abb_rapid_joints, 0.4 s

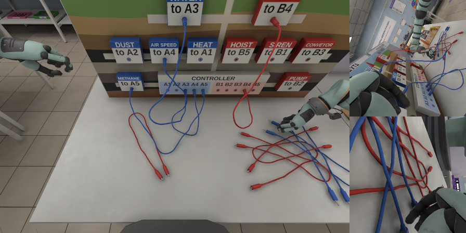R joints 58 72 -61 57 -78 107 -13, 510 -413 8, 35 36 -86, -72 70 0, 7, tips 15 25 90, 15 54 92, 5 37 62. L joints 44 66 4 100 145 -97 -27, 503 276 264, 30 -32 -90, -3 94 -35, 7, tips 14 -25 90, 15 -53 92, 5 -36 62. Torso joints 179. Base. Head 0 41. Camera 184 -1 506, 60 0 -80, 0 -100 0
T_ROB_R: MoveAbsJ [58.1,72.3,-60.6,56.7,-78.0,107.3,-12.8], vmax, fine, tool0;
T_ROB_R: g_MoveTo 7.2;
T_ROB_R: Set_thumb [14.6,25.2,90.3];
T_ROB_R: Set_index [14.6,53.5,91.9];
T_ROB_R: Set_middle [5.5,36.5,62.0];
T_ROB_L: MoveAbsJ [44.0,66.5,3.6,99.8,145.2,-97.4,-26.8], vmax, fine, tool0;
T_ROB_L: g_MoveTo 7.1;
T_ROB_L: Set_thumb [14.3,-25.1,90.2];
T_ROB_L: Set_index [14.7,-53.2,91.5];
T_ROB_L: Set_middle [5.3,-36.4,62.3];
Set_torso [178.6];
Set_base [0.0,0.0,0.0];
Set_head [-0.1,41.3];

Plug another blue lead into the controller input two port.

T_ROB_R: MoveAbsJ [57.9,71.9,-60.6,56.4,-78.0,106.9,-12.9], vmax, fine, tool0;
T_ROB_R: g_MoveTo 7.7;
T_ROB_R: Set_thumb [14.4,25.7,90.4];
T_ROB_R: Set_index [14.6,53.2,91.5];
T_ROB_R: Set_middle [5.1,36.4,62.2];
T_ROB_L: g_MoveTo 7.3;
T_ROB_L: Set_thumb [14.3,-25.3,90.3];
T_ROB_L: Set_index [14.8,-53.3,91.8];
T_ROB_L: Set_middle [5.2,-36.7,61.6];
Set_head [0.1,41.3];
